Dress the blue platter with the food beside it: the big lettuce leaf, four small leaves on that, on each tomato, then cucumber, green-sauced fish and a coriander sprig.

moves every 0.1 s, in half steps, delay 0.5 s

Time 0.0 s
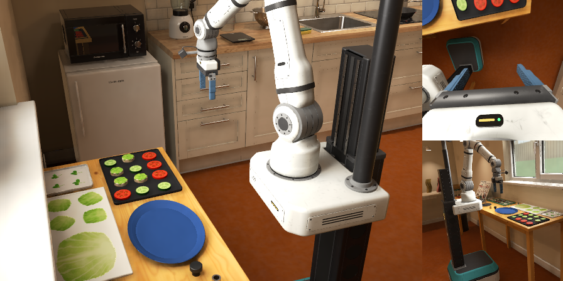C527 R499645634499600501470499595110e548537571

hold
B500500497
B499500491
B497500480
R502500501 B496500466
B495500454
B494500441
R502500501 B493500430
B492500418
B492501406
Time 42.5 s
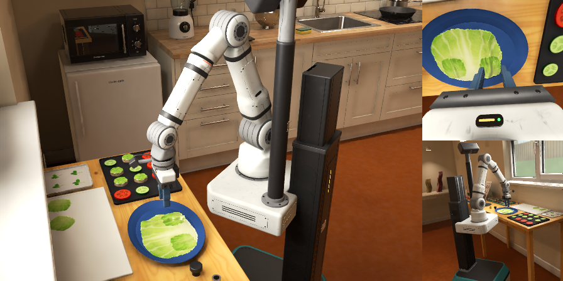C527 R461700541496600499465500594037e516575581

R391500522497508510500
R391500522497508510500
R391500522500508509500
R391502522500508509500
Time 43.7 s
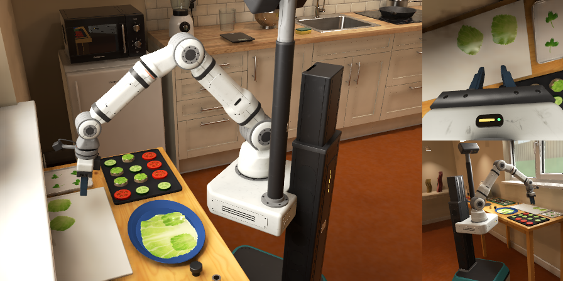C527 R394699554480598497482500598037e482594582

R487518503
R499510497
hold
hold
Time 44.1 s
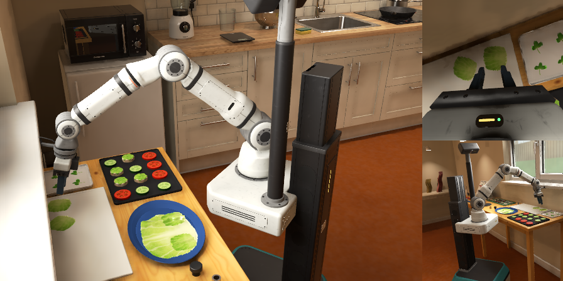C527 R376702558474596496488500599037e473603583

hold
R497520501
R492542503
R492556503
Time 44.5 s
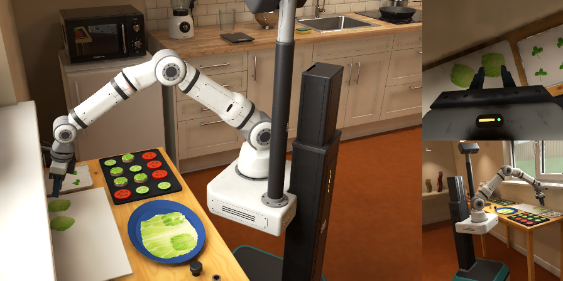C527 R375704558473596497488500599037e471605583

R495552502
R498538499
R498522499
R500508500
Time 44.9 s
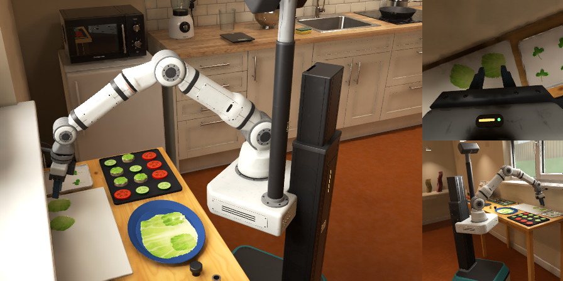C527 R374708558473596497488500599037e469607583

R502504501499500502463
hold
hold
R500506500
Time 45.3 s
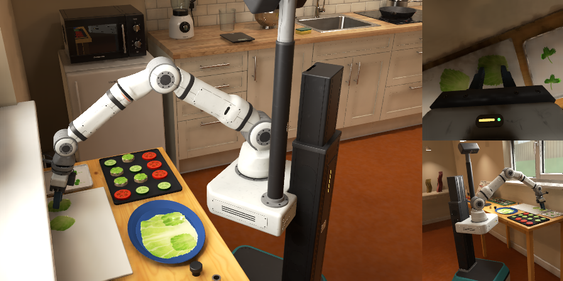C527 R373716558473596497488500599037e466611582

hold
hold
hold
hold
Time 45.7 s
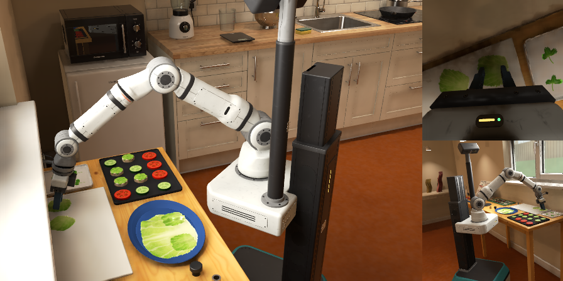C527 R374716558472596496488501599023e467611582

R502504501
R502492501
R502476501
R500458500
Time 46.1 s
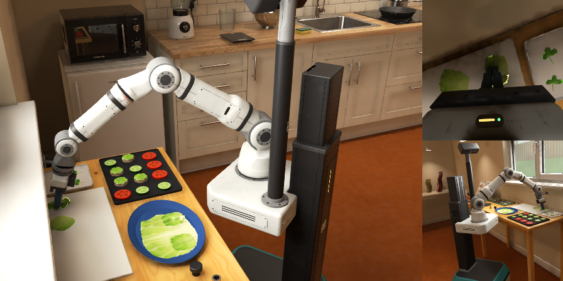C527 R373716558472596496488501599002e467611582

R500450500
R500460500
R500474500
R498486499
R500494500
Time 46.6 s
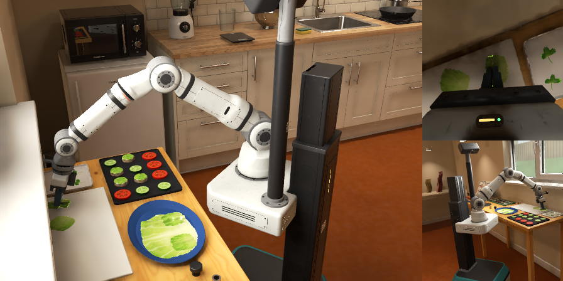C527 R374713558472596496488500599002e468609582

hold
hold
R520492487500498500500
R544482475500494500500
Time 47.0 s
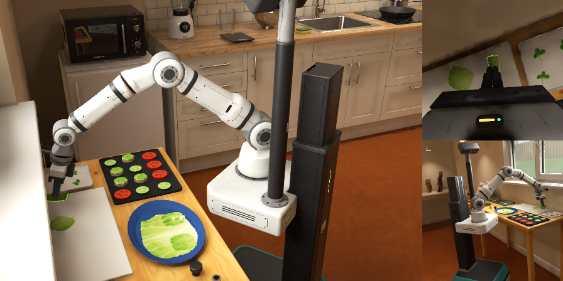C527 R374706558472596496488500599002e470606583

R571476460500492500500
R587478452501492498500
R595486444501492498500
R596492445500492500500
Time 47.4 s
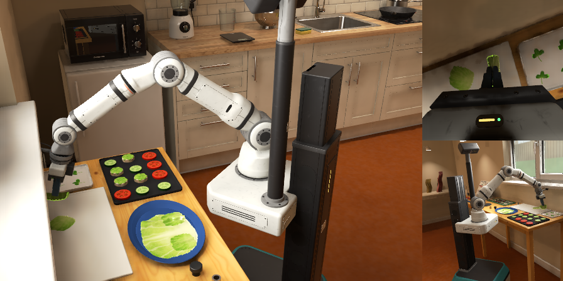C527 R375705558472596496488501599002e471605583

R596498445500492500500
R596500445501492498500
R597500443501492498500
R596500445500492500500
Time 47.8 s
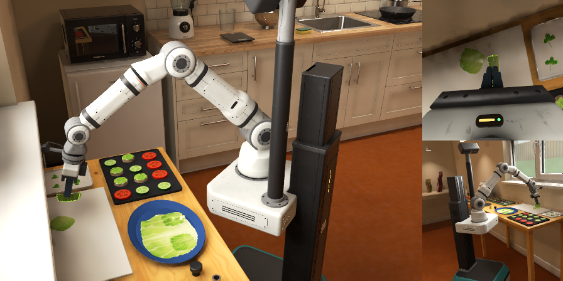C527 R391701548473596495482500598002e482595579

R596500445498492499500
R596500445498492499500
R596500445501492498500
R597498443501492498500
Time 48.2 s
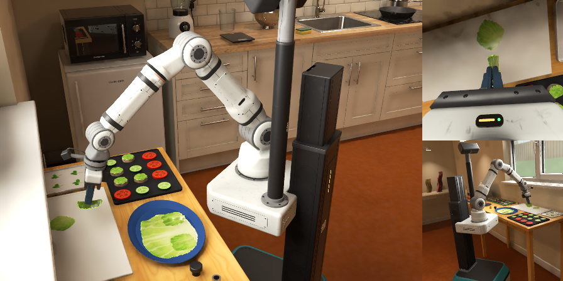C527 R411701536473596494477500597002e493588576

R596500443500492500500
R595500444498490499500
R595504444498490499500
R591512447500492500500
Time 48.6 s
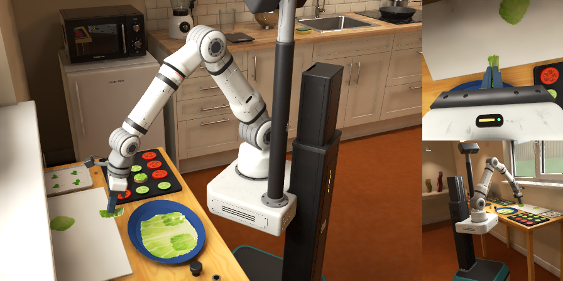C527 R434701524473596492471500596002e504583572

R575538457500494500500
R555560469501494498500
R530568484
R513558493
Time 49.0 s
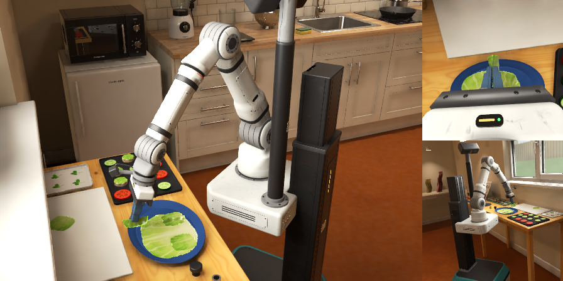C527 R451701513474596490465500594002e513581569

R503540499
R500524500
hold
hold
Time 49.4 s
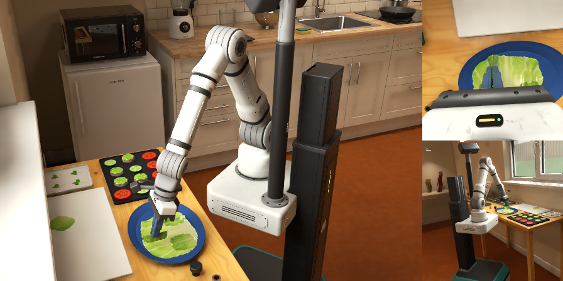C527 R463711506474596490462499593002e514584561

hold
R500502500500500500535
hold
hold
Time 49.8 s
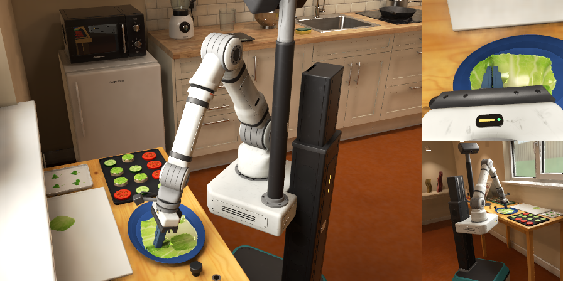C527 R464717506474596490462500593002e512586558

hold
hold
hold
hold
hold
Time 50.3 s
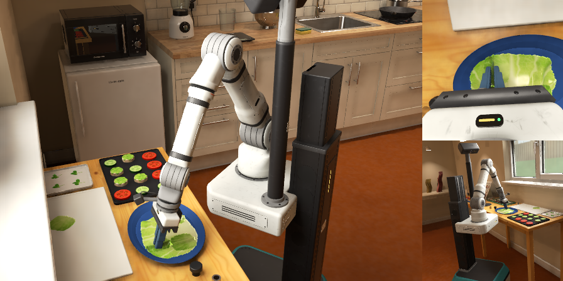C527 R464717506474596490462500593015e512586558

hold
hold
R498480499
R495452502
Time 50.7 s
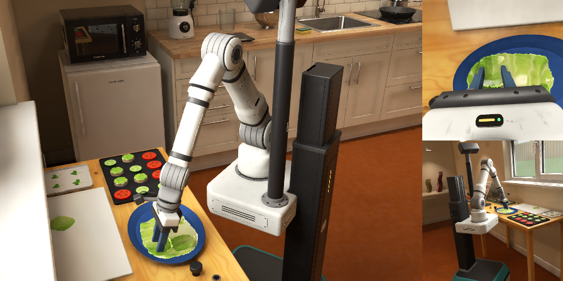C527 R464717506474596490462500592037e512586558

R481424506499506502500
R462416514499514502497
R430436523499520502500
R403466532501522503500
R390490537501522503500
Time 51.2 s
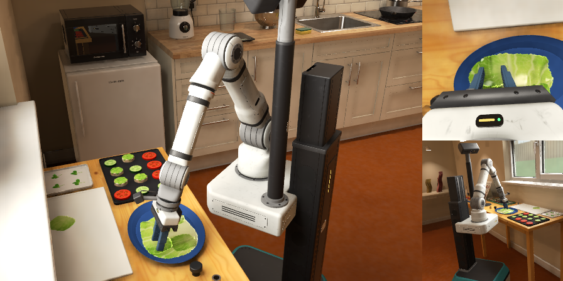C527 R463710506474596490462500593037e514584560

R387496538501522503500
R388498540501522503500
R387500538500522504500
R387502538500522504500
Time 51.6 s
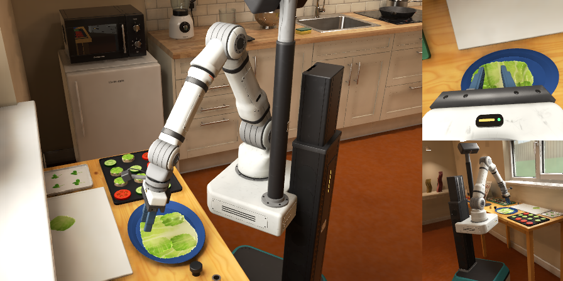C527 R450699511472596492474500596034e513581567

R387500538500522504500
R388500540500522504500
R389500539500522504500
R393502536500522504500
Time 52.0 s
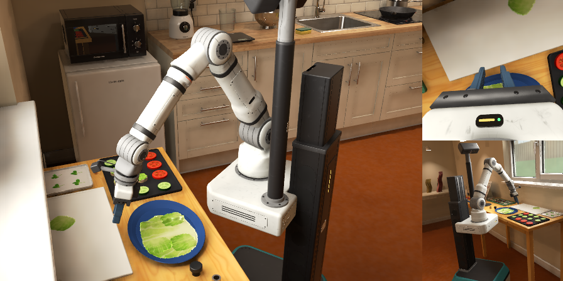C527 R427699519470595497489499599034e502586568

R398504534501522503500
R416508530501522503500
R436514522498520504500
R465520512498514504500
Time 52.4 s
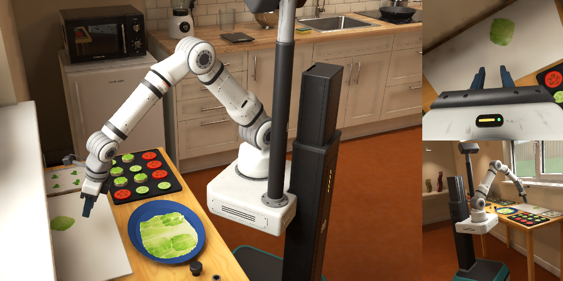C527 R404699527468595502505500600034e490594568

R485518504501508503500
R498512499
hold
hold
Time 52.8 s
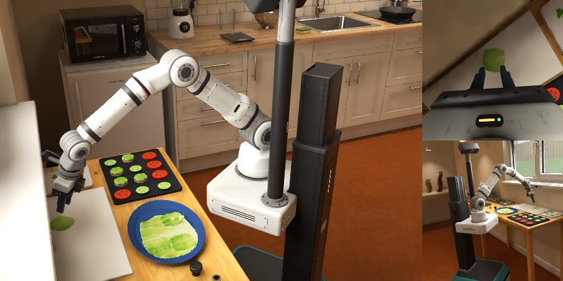C527 R385701533467594507521500598034e479603568

R500498500
R500502500
R499520502
R497540505
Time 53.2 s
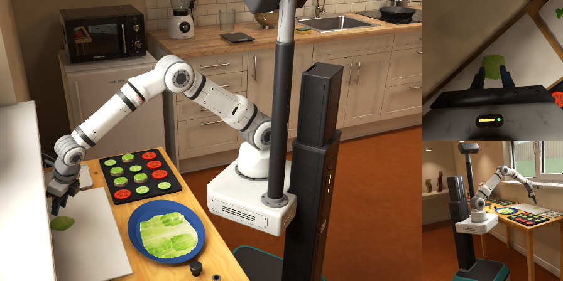C527 R384704534467594508524500597034e477605567

R497552505
R498550504
R499538502
R500524500
hold
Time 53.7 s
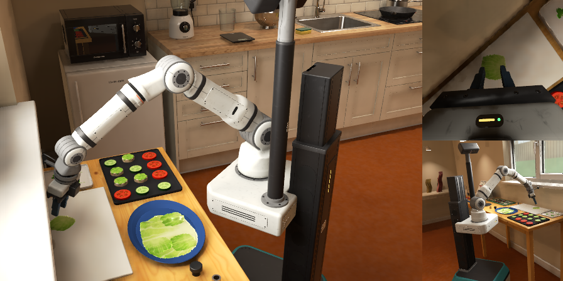C527 R384706534467594508523500597034e476607567

R502502501500500500466
R500504500
R500506500
hold
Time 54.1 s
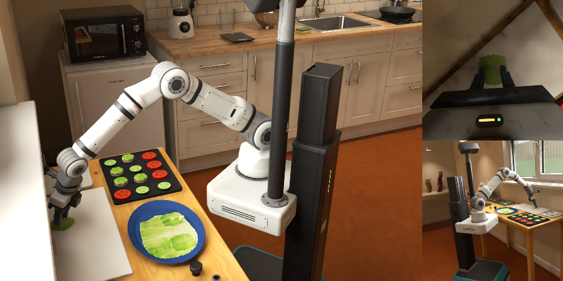C527 R384715534467594508523500597034e473610566

hold
hold
hold
hold
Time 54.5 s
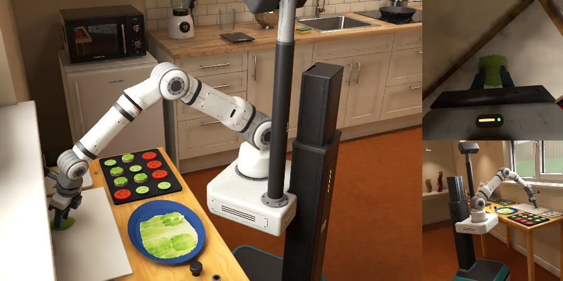C527 R384716534466594508523500597024e473610566

R500502500
R500492500
R502476501
R502458501
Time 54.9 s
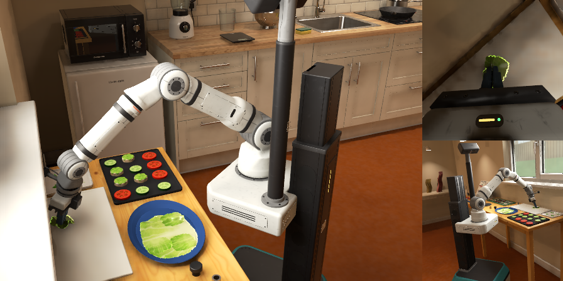C527 R384716534466594508523500597002e473610566

R500450500
R498460499
R499474502
R500486500
hold
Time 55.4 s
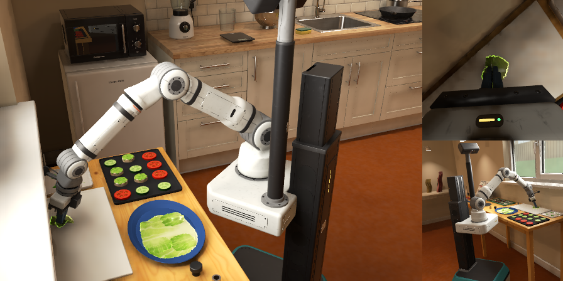C527 R384713534467594508523500597002e475608567

hold
hold
R525492499500490500500
R551484496498480499500
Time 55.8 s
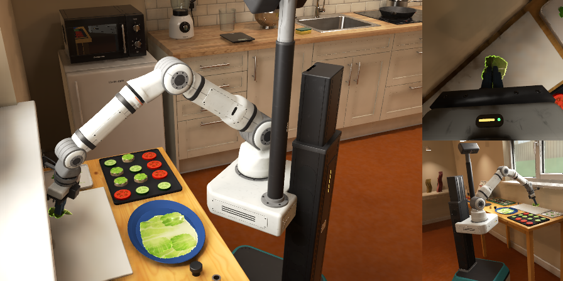C527 R384705534467594508523500597002e476606568

R583476494497476501500
R600478492500476500500
R611486493501476498500
R614492492501476498500
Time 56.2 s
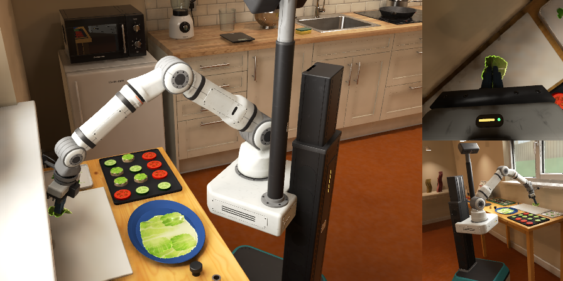C527 R385705534467594508521499598002e477604568

R613498493501476498500
R614500492501476498500
R614500492498476499500
R614502492498476499500
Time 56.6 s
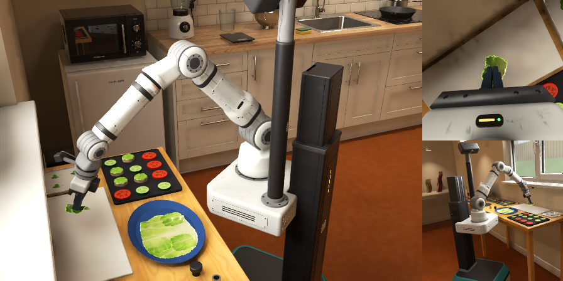C527 R407701533465594501502500600002e490592571

R614504492501474498500
R607514491501474498500
R589536493501476498500
R564558496501478498500
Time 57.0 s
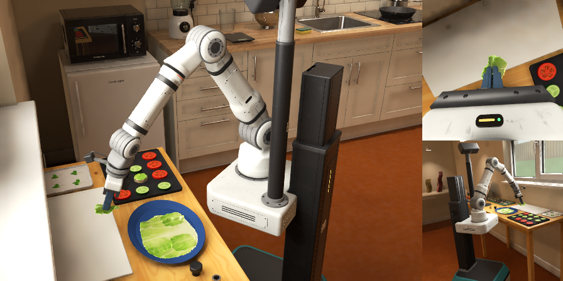C527 R428700531465594495487500599002e504582574

R535566497500484500500
R514560498498490499500
R504542500
R502524501
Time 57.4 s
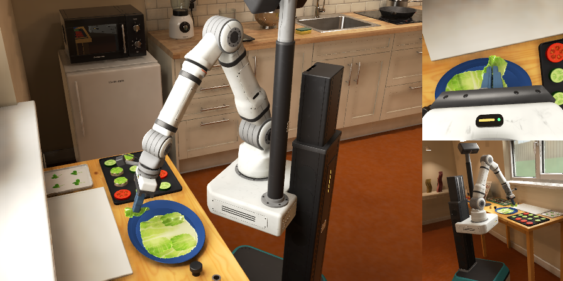C527 R449704529467594490470500595002e514578576

R502510501
hold
hold
hold
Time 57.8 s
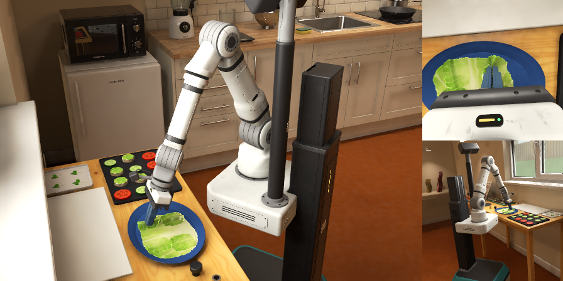C527 R454716529468594487462500593002e509581570

R500504500500500500535
R500502500
hold
hold
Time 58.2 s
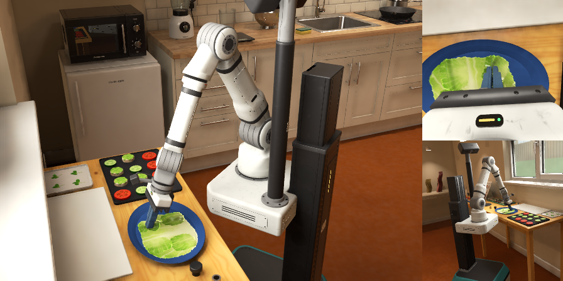C527 R454716529468594486462500593002e509582570

hold
hold
hold
hold
R499480502
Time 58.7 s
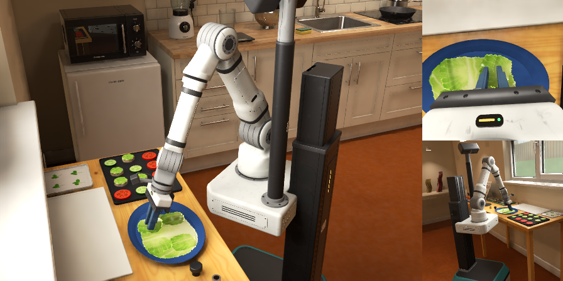C527 R454716529468594486462501593027e509582570

R499458506503498499500
R500440527504494497500
R502438555505488494534
R502456581505484489500
R501480597507482490500
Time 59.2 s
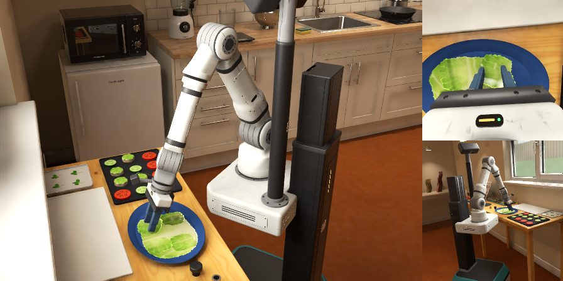C527 R454716529468594486462500593037e510581571

R501496606508480488500
R500500607507480490500
R502500608507480490500
R501500606509480491500
